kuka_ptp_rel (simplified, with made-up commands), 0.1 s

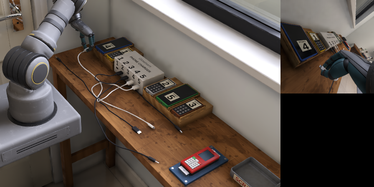R joints -22 57 46 77 118 -97 -29, 413 276 871, 1 -3 -100, 27 -96 3, 7, tips 12 29 104, 17 49 105, 4 49 105. Torso joints 530. Base. Camera -267 -941 1689, 50 63 -60, 81 -59 5

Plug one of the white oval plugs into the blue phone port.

PTP_REL {A1 -0.66, A2 1.55, A3 -0.47, A4 -2.66, A5 0.99, A6 -1.14, A7 1.59}
GRIP(0.4)
